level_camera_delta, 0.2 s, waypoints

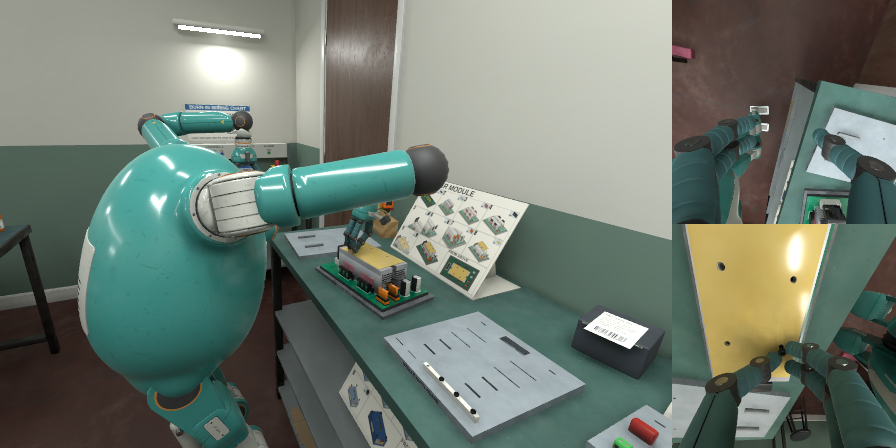R 66 367 918, -24 97 4, -68 -14 -72, 2, tips 0 -11 145, 12 9 147, -12 8 147. L -328 263 1218, -1 100 -1, 83 1 56, 62, tips 0 41 146, 12 -38 146, -12 -38 146. Base. Camera 482, 1 31 95, 100 -2 0

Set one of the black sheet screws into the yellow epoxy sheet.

R500500500500500500499t500501500i500500500m500500500 L500500500t500499500i500500500m500499500 B500500500
